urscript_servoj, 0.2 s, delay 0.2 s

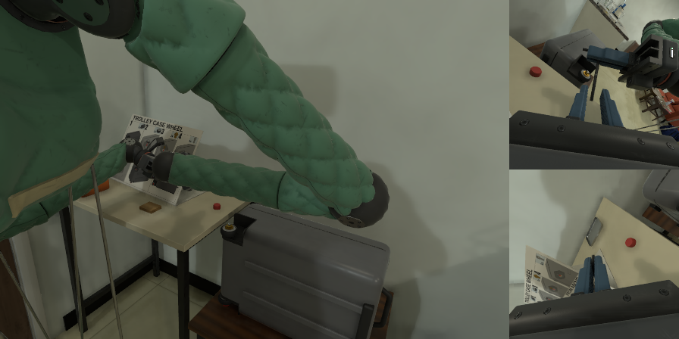R joints 38 41 -84 124 -24 -80 -35, 628 -80 162, 90 1 -43, -34 -57 -75, 4. L joints 4 5 -10 103 78 -91 132, 603 -5 142, -12 -95 -30, -90 -2 43, 22. Torso joints 856. Base. Camera -261 -534 559, 90 27 -35, 31 -95 7
servoj([0.6566, 0.7183, -1.4685, 2.1578, -0.4166, -1.4033, -0.6183]) # right
rq_move(245) # right
servoj([0.0612, 0.0944, -0.1765, 1.7989, 1.3687, -1.5802, 2.3122]) # left
rq_move(205) # left
set_torso([0.856])
set_base([0.000, 0.000, 0.0000])

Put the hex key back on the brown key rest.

servoj([0.6567, 0.7174, -1.4685, 2.1575, -0.4163, -1.4042, -0.6188]) # right
rq_move(255) # right
servoj([0.0577, 0.0785, -0.1927, 1.7911, 1.3536, -1.5623, 2.3031]) # left
set_base([0.000, 0.000, 0.0004])
